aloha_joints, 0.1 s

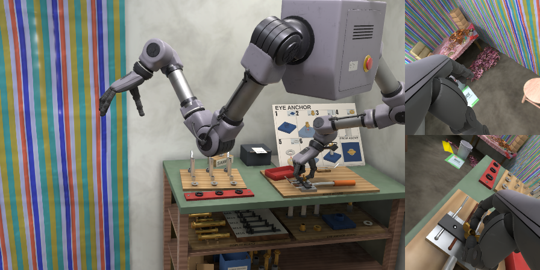R joints -32 38 109 68 -55 -61, 233 -340 39, -8 3 -100, 52 85 -1, 3, tips 17 33 107, 22 58 108, 5 44 63, -12 42 57, -28 39 51. L joints 26 2 115 -26 -109 32, 507 352 382, 5 0 -100, -68 -73 -4, 96, tips 15 12 123, 26 -105 124, 5 -106 125, -16 -106 122, -40 -102 103. Torso joints 766. Base. Camera -596 1169 704, 65 -70 -28, -73 -69 3
[0.456, 0.031, 2.003, -0.456, -1.901, 0.556, 1.00, 0.015, 0.012, 0.123, 0.026, -0.105, 0.124, 0.005, -0.106, 0.125, -0.016, -0.106, 0.122, -0.040, -0.102, 0.103, -0.564, 0.656, 1.900, 1.186, -0.955, -1.065, 0.03, 0.017, 0.033, 0.107, 0.022, 0.058, 0.108, 0.005, 0.044, 0.063, -0.012, 0.042, 0.057, -0.028, 0.039, 0.051, 0.766, 0.000, 0.000, 0.000]

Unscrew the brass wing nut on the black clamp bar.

[0.458, 0.035, 2.005, -0.452, -1.905, 0.555, 1.00, 0.015, 0.012, 0.123, 0.026, -0.105, 0.124, 0.005, -0.106, 0.125, -0.016, -0.106, 0.122, -0.040, -0.102, 0.103, -0.381, 0.580, 1.787, 1.204, -1.375, -1.501, 0.00, 0.019, 0.057, 0.094, 0.020, 0.036, 0.094, 0.005, 0.045, 0.063, -0.012, 0.042, 0.056, -0.027, 0.039, 0.051, 0.766, 0.000, 0.000, 0.000]
